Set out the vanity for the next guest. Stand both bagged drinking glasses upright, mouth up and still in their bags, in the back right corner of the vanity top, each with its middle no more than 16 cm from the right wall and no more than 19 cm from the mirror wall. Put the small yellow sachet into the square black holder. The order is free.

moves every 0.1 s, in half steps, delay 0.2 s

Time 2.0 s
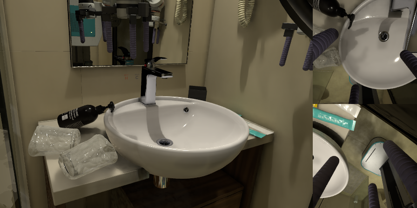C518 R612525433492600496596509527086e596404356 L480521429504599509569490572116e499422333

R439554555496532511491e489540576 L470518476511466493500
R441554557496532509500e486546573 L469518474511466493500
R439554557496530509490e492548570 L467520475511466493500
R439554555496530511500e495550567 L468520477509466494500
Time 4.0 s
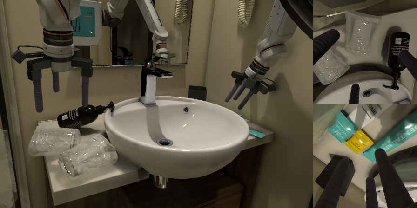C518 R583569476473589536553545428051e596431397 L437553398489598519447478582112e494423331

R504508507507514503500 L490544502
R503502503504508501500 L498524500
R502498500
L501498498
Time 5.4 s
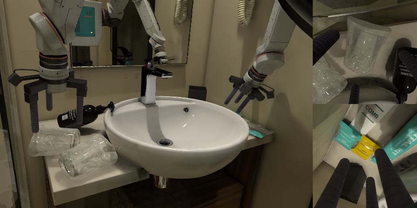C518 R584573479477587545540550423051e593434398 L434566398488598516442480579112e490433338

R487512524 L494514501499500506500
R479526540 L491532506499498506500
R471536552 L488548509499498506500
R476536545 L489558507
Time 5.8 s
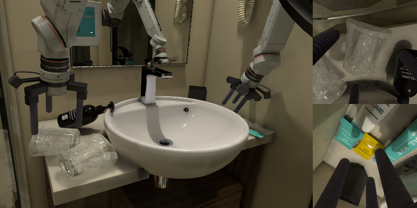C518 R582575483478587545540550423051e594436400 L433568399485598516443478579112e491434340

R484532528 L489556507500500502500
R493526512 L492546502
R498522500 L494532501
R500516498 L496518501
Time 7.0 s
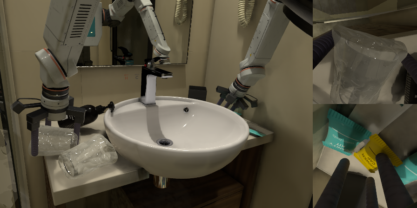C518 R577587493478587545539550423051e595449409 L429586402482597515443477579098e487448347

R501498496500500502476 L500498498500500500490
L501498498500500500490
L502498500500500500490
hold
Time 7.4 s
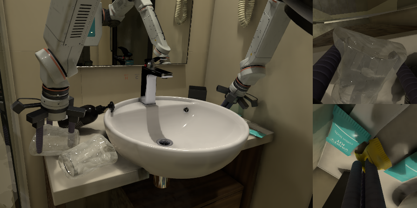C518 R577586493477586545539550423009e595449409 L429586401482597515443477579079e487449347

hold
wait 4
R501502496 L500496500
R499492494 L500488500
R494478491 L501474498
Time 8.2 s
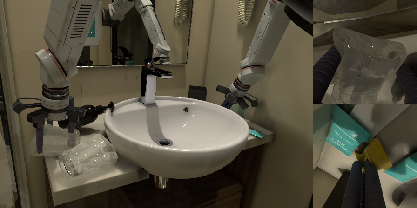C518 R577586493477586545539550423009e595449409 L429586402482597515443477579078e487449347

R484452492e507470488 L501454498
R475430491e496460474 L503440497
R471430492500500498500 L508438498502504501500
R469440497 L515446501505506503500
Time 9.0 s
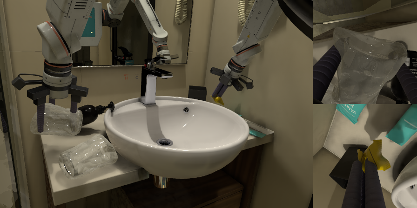C518 R568566493478587544540549423008e588438398 L432569402480596519448473581078e493436342

R460456538488502494500 L552446512511524514500
R463470542486504495500 L546454512511522512500
R476482545486506493500 L540460511508518508500
R482488545486504493500 L537464510508516508500
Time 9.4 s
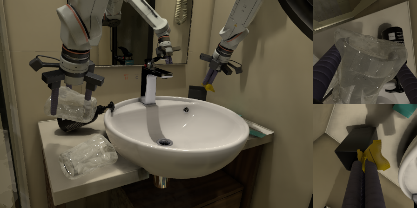C518 R557555499480590539540543419008e574444391 L442557405474592530465462586078e501424336

R485490541488504494500 L532468507508514508500
R491492531491504496500 L526474504505510505500
R494492518 L517480502503506503500
R497494507
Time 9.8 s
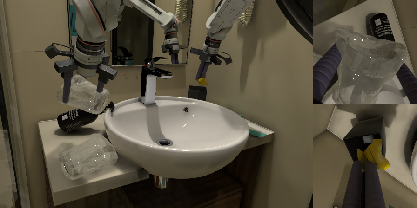C518 R552552509487595529540532414008e575456399 L450549408472587540479454586078e504417330

R500496500500500500500
hold
hold
hold
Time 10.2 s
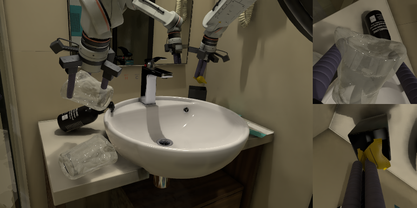C518 R551552512488596527539529413008e577460402 L452547408472587541482453586078e506416329

hold
hold
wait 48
R501504498 L508496500502504501500
R500514500 L517494502505510505500
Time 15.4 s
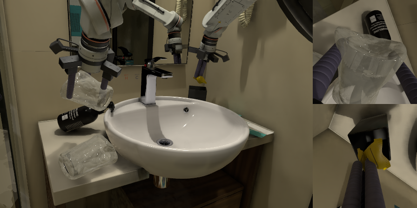C518 R551552512488596527539529413008e577460402 L452547408472587541482453586078e505416329

R499530504 L530492505509516510500
R499544506 L542488511511522514500
R499552504 L550486513512526516500
R500556502 L552486512514528515500
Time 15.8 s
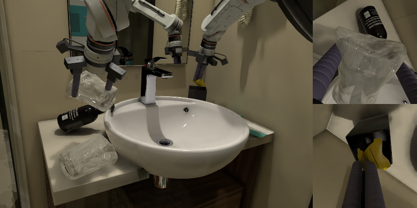C518 R551557513489596526539529413008e578463404 L457547410471583548493448585078e505415327

R501558496 L554488512514528515500
R501558494 L555488514514528515500e501502504
R501552494 L555486514514528517500e506504507
R503544495500500500514 L555486514516528517500e502506508
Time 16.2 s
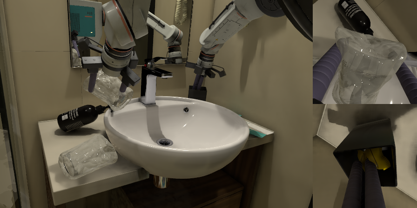C518 R551570514488596526539529413008e578471407 L468544413473574562517441579078e505413325

R501530496 L554486512516528515500e500508510
R501516496500500502512 L556488512514528515500e501508512
L556488512514528517500
L556486512514528515500
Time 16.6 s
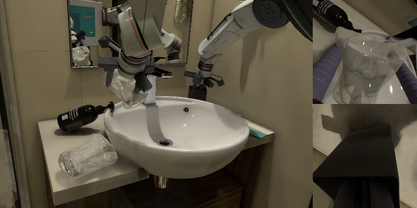C518 R550579513488596526539529413022e579478408 L481542417479563575541436565078e508413326

R498496499 L556486512514528515500
R495498497500500502500 L556488510514528517500
R489498498501500506500 L556488510514528517500
R484496500502500510500 L558488511514528515500
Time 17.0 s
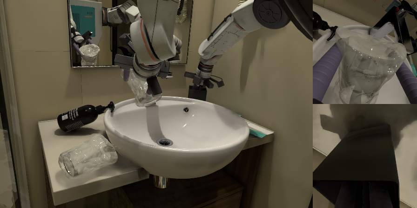C518 R550580513488596526539529413020e579478408 L493539420489553584561437548078e510414328

R482496500502500510500 L558488511514528515500
R482498500502500510500 L558488509514530517500e494516518
R479498499502500510500 L555486508516530517500e474518512
R481498498502500510500 L555486508516528515500e480518513
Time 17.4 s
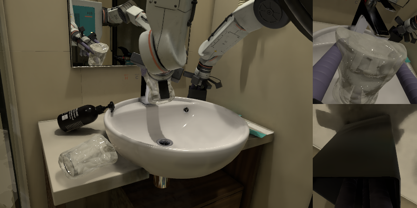C518 R546580514482594528537533413020e580478409 L506537422502543590577442526078e514416332

R481498498502500510500 L556488510514528515500e493516516
R483496498500500510500 L558488509514528515500e485516514
R484496500500500510500 L555488508514526515500e467518510
R485498499502500510500 L548488505513524513500e476516510
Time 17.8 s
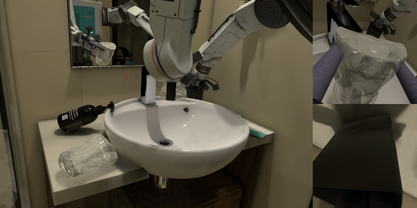C518 R542580515475592529535536413020e581478409 L518535425517534593587451502078e512419334

R487496499502500508500 L533492502509518510500e492512510
R493496497 L521494501506512507500
hold
hold
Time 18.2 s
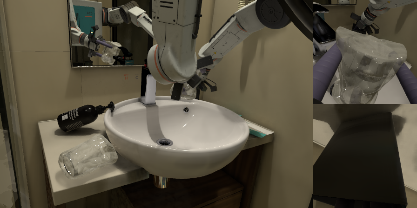C518 R539580515469591529532539414020e582479410 L528533426528529592590460485078e509421336

hold
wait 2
R501496494
hold
hold
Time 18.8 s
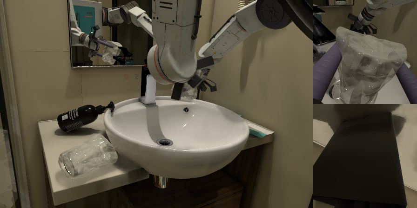C518 R539580515469590529532539414020e582479410 L528533427529528591590460483078e509422336

hold
hold
hold
hold
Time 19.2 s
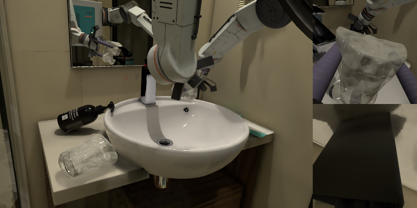C518 R539580515469590529532539414020e582478410 L528533427529528591590460483078e509422336

R504490493
R508480490
R513458485 L501496496
R518438479
R519416475e493432479
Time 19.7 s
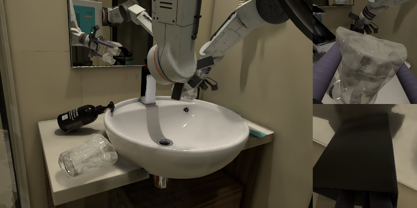C518 R540577514469590529532539414020e582476409 L528533427529528591590460483078e509422336

R517406469500500500507e493424469
R513406458500498500500e494422464
R510416446498496500525e497424460
R506428429499494502500e497422453
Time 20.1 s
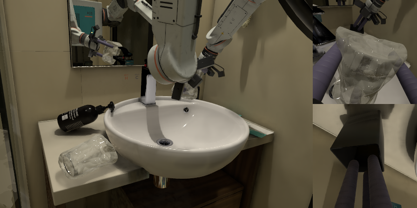C518 R544559508469590530532540414020e580458404 L528533426529528591590460483078e509422336

R500442414499492504521e500422447
R498452402499490504500e512422448
R497454398499490504523e527422450
R495454399499490504500e527428448 L501498498
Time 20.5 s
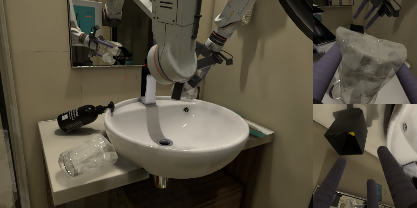C518 R544545492465589529535541416066e580438392 L528533426529528591590460483078e509422336

R495454400499488504517e531436450
R494458403497486507500e539442458
R490462406498482509505e545450465
R488466412498476511500
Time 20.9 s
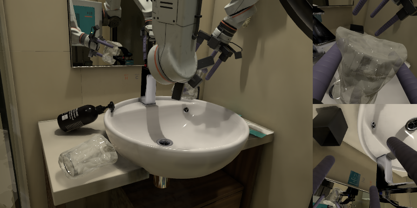C518 R543535470460587527540543419099e586420379 L528533426529528591590460483078e509422336

R487472419499470513504
R486474423499468515500
R486474423500466516503
R486472421500466518500
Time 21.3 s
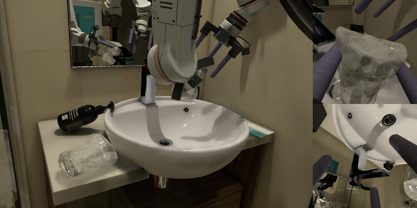C518 R540529452448584518551547428108e599409372 L528533426529528591590460483078e509422336

R485474419500466516504e558490511
R485480419502466516500e546494512
R480484423501468514500e541500517
R469500437501474512500e521512528
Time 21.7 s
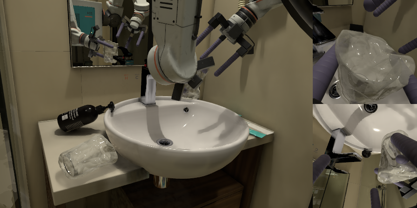C518 R538523438437577507560554441114e614405373 L528533426530528591590461483078e508422336

R459520456500482508500
R447542473499490504500
R439554484
R446550490
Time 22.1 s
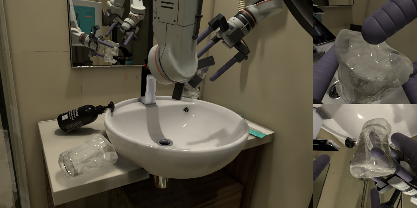C518 R530525424430571494565561454115e620406377 L528533426529528591590460483078e509422336

R459538493
R474524494e474524522 L501496496
R486514495e480516513
hold
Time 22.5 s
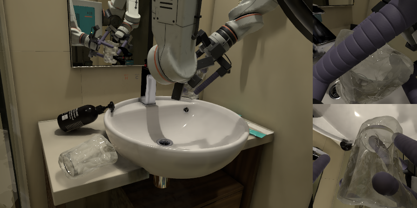C518 R519536422430571493566560455115e613413387 L528533427529528591590460483078e509422336

hold
hold
R500498498500500500460
R500498498500500500460
R501498498500500500460
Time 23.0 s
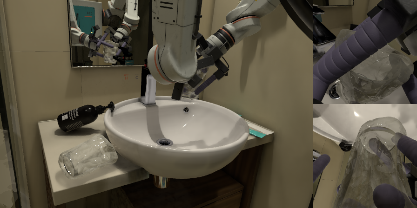C518 R518537422429571493565561455115e611415388 L528533426529528591590460483078e509422336

R501498498500500500460
R499498496500500500490
R499498496500500502490
R499498496500500502490
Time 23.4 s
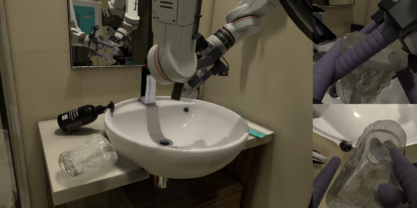C518 R518537422430571493565560455080e611415388 L528533426529529591591461484078e509422336

R499498496500500500490
hold
hold
hold
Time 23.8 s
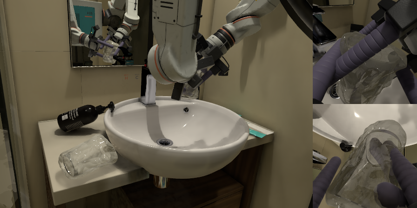C518 R518537422430571493566560455079e611415388 L528533426529529591591461484078e509422336

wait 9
L502496500500500498524
hold
hold
L501500498502500500500
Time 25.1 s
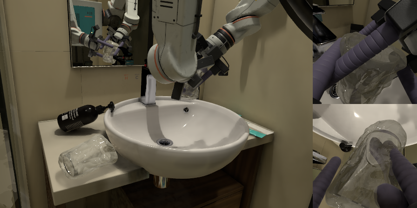C518 R518537422430571493566560455079e611415388 L528533426529529591590461484080e509421336

hold
L497496488
L494490475
R502498500 L487484452
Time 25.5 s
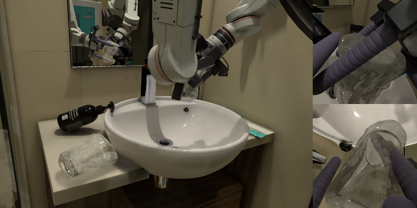C518 R518537422430571493565561455079e611415388 L528533426529528591590460483102e509422336

R505498503 L477476427
R516500517501506498500 L466478418497502503500
R534502539503516495500 L457488424492502508500
R551504562503522493500e509498502 L447502439485502514500
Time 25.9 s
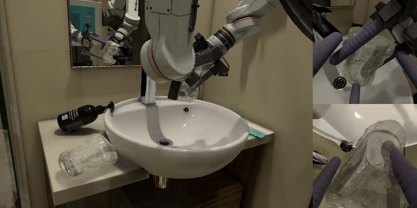C518 R518537423430571493565561454079e611415388 L524530414529529591590461484102e506417331

R566508579503526493500e506500501 L436516453478504520500
R572510588504530491500e505500503 L429524461472504523500
R574512589504530491500e503502503 L425526462471504523500e522480478
R572510588504530491500 L423526462471504523500e521486485
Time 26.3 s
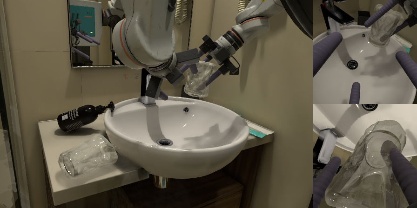C518 R531539438433574507559558445079e614414389 L511531402527543586594470486102e504410320

R569510584506532488500 L423526461471504525500
R558510583506534488500 L425526462471504523500
R550512581506534488500 L432526463468502522500
R542512581506536488500 L438528465468502520500
